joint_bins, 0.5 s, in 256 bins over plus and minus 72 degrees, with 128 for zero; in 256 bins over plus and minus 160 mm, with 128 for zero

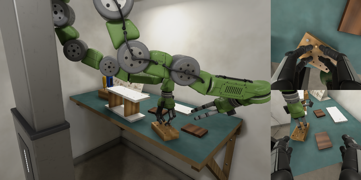R joints 39 19 44 18 95 -131 24, 530 -328 169, 18 78 -60, 97 -23 0, 126, tips 18 -79 144, 18 79 144, -18 79 144, -18 -79 144. L joints -39 21 31 32 148 102 -73, 479 -127 59, -1 1 -100, 16 -99 -1, 15, tips 19 15 147, 18 -16 147, -18 -16 146, -18 16 147. Torso joints 786. Base. Camera -263 -646 503, 67 69 -28, 72 -70 0

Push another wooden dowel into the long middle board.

128 128 128 128 128 128 128 255 128 128 128 128 128 128 128 128 128 128 128 128 128 130 125 127 129 125 129 32 128 128 128 128 128 128 128 128 128 128 128 128 128 128 128 128
